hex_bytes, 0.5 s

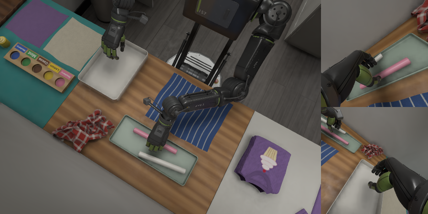R -160 819 491, 0 100 -7, -51 -6 -86, 30, tips 15 24 125, 21 69 125, 4 70 125, -12 70 122, -28 72 109. L -4 953 130, -5 99 -9, 46 10 88, 38, tips 15 -20 124, 21 -74 125, 4 -73 125, -12 -74 122, -28 -77 110. Base. Camera 1820, 3 96 29, 100 -3 0

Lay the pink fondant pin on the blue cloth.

800800800800800800B09800800800800800800800800800800800800800800800809819A167FE80181C994800800800800800800800800800800800800800800800800800800
